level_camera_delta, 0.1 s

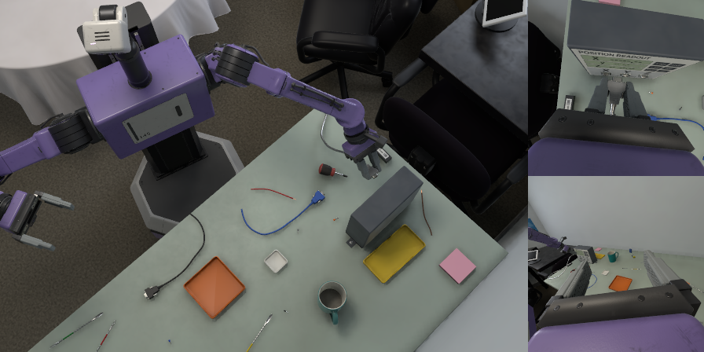R -542 1219 370, 95 7 -30, -30 -2 -95, 94. L 243 1481 603, 35 80 -49, -81 0 -59, 30. Base. Camera 1632, -4 93 37, 100 5 0

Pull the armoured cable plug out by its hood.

R500500500 L508426514495513496470
